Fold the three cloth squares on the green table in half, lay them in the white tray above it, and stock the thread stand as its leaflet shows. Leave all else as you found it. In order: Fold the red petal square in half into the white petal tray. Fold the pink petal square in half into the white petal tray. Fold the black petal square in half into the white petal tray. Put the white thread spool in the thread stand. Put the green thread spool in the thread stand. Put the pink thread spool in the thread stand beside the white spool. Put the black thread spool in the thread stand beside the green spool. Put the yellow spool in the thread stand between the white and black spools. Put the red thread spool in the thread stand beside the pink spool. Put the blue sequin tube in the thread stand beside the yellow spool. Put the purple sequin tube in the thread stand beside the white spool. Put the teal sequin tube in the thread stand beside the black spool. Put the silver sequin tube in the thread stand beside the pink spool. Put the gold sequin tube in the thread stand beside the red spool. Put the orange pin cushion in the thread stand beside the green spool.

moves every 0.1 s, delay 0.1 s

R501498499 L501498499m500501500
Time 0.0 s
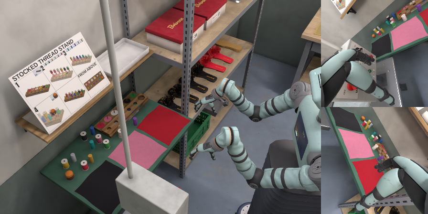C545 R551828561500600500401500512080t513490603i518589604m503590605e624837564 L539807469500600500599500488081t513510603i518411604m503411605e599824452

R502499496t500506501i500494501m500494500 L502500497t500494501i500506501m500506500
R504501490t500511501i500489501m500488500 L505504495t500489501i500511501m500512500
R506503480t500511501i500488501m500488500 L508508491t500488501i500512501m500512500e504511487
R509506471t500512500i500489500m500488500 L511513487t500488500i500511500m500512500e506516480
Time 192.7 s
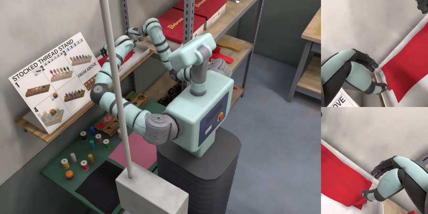C545 R449761633466594509427468560040t513513604i517565605m503566605e515791600 L424761597479596516576526440040t512487605i518435605m503434605e428744507

R504496496499500499500e501497503
L502498498
hold
R501498498
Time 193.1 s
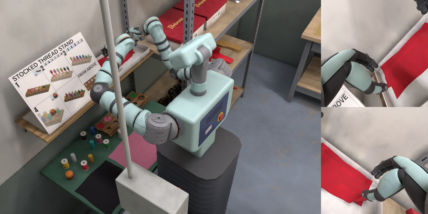C545 R450761632468594508426470560040t513513604i517565605m503566605e515790601 L426760596481597515576524440040t512487605i518435605m503434605e428743506

hold
L500499498t500496500i500503500m500503500
L500501498t500490500i500508500m500509500
L500505499t500487500i500511500m500512500
L498511499t500497500i500501500m500501500
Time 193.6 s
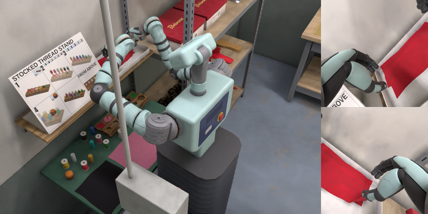C545 R450760632468594508426470560040t513513604i517565605m503566605e515790601 L426761596481597515576524440029t512481605i518439605m503439606e428743506

L496515498499500499500t501490498i500506499m500503499
L496518497t500497500i500504500m500504500
L496519498499500499500t501495498i500504499m500504499
L496519498t501488496i499508498m500506498
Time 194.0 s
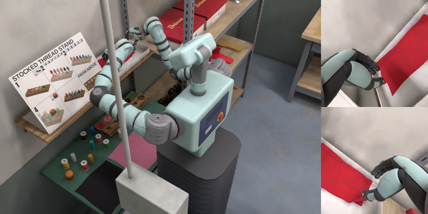C545 R450761632468594508426470560040t513513604i517565605m503566605e515790601 L424769596482597514577523440015t513473604i518446605m503445605e427747506

L497518498500500499500t500501500i500499500m500501500
L498514498500500499500t500495499i500504499m500503499
L499511498t499507502i500497501m500500501
L500508499t500499500i500501500m500501500
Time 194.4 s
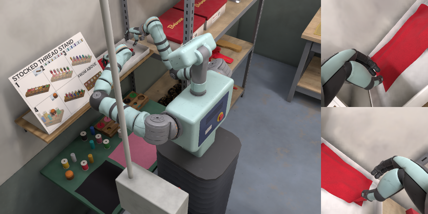C545 R450760632468594508426470560040t513513604i517565605m503566605e515790601 L422777595483598513577521440008t513469603i518449604m503448604e426752505

L501507499t501490497i500506498m500503499
L501506498t500501501i500498501m500500501
L501505498t499506502i500497502m500498501
L500503498i500496502
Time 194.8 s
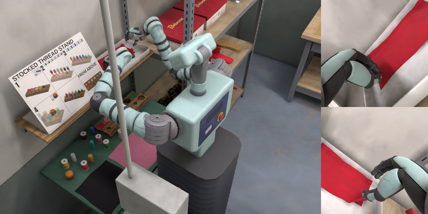C545 R450760632468594508426470560040t513513604i517565605m503566605e515790601 L422780595483598513577521440005t513467603i518450604m503449605e426754504

L500501499m500499500
L500500500
L499499500
L496499501t501501500
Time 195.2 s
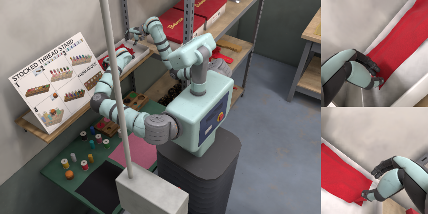C545 R450760631468594508426470560040t513513604i517565605m503566605e515790601 L422781596483598513577521439013t512473604i518447605m503447605e426755504

L494499503t501501500
L493499504
L493499504t500501500
L493499503500500500500
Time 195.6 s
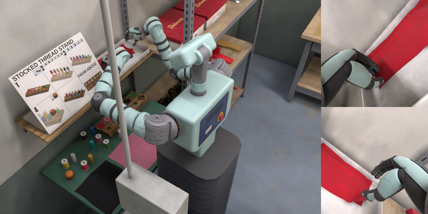C545 R450760632468594508426470560040t513513604i517565605m503566605e515790601 L419781598483598513577521439013t513474604i518447605m503447605e427755505

L494499503
L496499502t500501501
L498499500
L499499499
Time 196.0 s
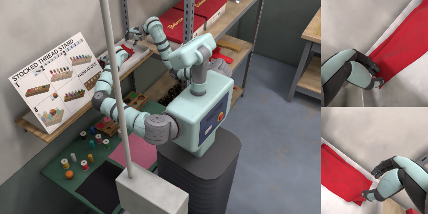C545 R450760632468594508426470560040t513513604i517565605m503566605e515790601 L417781599484598512577521439014t513474604i518447605m503447605e428755506

L499500499
Lt500501500
hold
Lt500503500i500498500m500498500
L499499500t500504500i500497500m500497500
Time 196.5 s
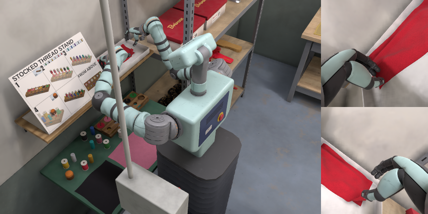C545 R450760631468594508426470560040t513513604i517565605m503566605e515790601 L416781599484598513577521439014t513474605i518447605m503447605e428755506

L498499500t500504500i500498500
L498499500t500507500i500496500m500496500
L498499500t500505500i500498500m500498500
L498499501t500509500i500495500m500495500
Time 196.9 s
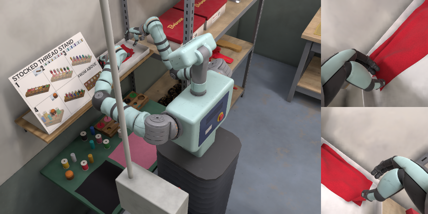C545 R450760632468594508426470560040t513513604i517565605m503566605e515790601 L416781600484598513577521439022t513478604i518444605m503444605e428754507

L498499501t500506500i500497500m500498500
L498499500t500510499i500494500m500494500
L499499500t500506500i500497500m500497500
L499499500t500510500i500494500m500494500
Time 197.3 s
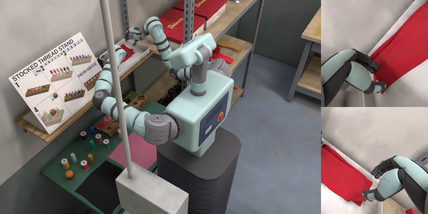C545 R450760632468594508426470560040t513513604i517565605m503566605e515790601 L414781601484598512577521439034t513485604i518439605m503439605e429754507

L499499500t500507500i500497500m500497500
L499499500t501510500i500494500m500494500
L499499500500500500500
L499500500498500497500
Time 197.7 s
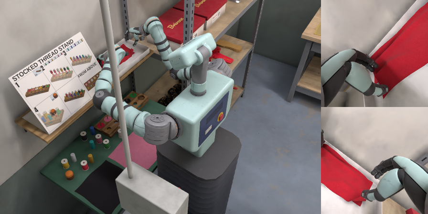C545 R450760631468594508426470560040t513513604i517565605m503566605e515790601 L413780601484598512577521440046t513492604i518433605m503433605e429754508

L499501500496500494500t500504500
L499502500495500493500t500502500
L500502500495500493500t500500501
L500501500495500494500t500499500
